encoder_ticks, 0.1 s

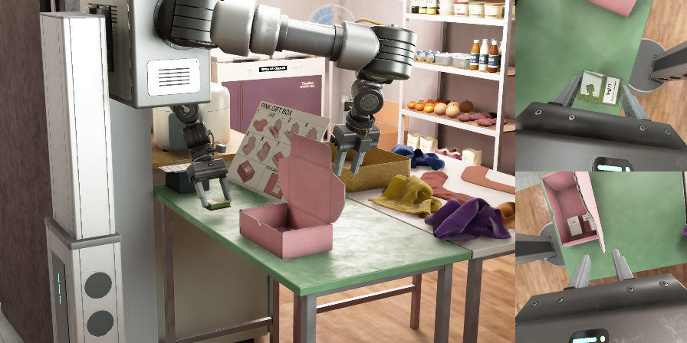R joints 79 32 -97 97 -60 -1 -116, 517 -136 230, -1 36 -93, 100 -3 -2, 39. L joints 59 57 -118 91 -17 10 -146, 385 333 48, 5 -53 -85, -100 -10 0, 70. Torso joints 889. Base. Camera -597 -1702 707, 47 85 -24, 88 -48 0
2949,2410,946,3148,1365,2041,733,39,2724,2696,700,3083,1854,2158,388,70,889,0,0,2048

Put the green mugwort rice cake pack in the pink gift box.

2949,2410,946,3147,1365,2041,732,39,2778,2712,715,3171,1800,2111,429,68,889,0,0,2048
